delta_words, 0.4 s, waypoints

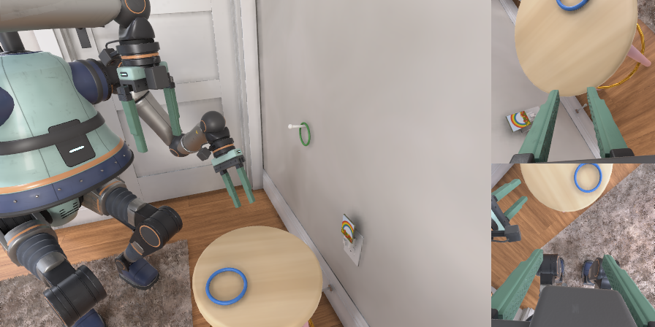R -184 181 484, 0 100 0, -52 0 -86, 80. L -33 414 577, 32 83 -45, -84 47 28, 36. Camera 960, -3 46 89, 100 7 0

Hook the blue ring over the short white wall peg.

R right 0 L left 61 down 13 near 142 tipaway 5 cw 9 tipleft 19
